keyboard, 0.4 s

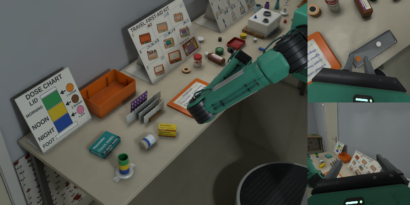R 456 838 1808, -100 7 -6, -8 -33 94, 110. L 359 1279 1657, -7 87 49, 99 -1 16, 31. Base. Camera 1319, -1 65 76, 100 1 0

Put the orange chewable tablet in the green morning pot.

L> f9 w2
